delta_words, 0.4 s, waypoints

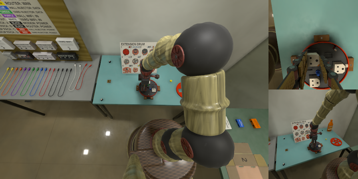R 78 783 419, 1 100 0, 3 0 100, 30. Base. Camera 860, 0 89 45, 100 0 0

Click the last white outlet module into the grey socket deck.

R left 1 down 6 tipaway 0 close 13
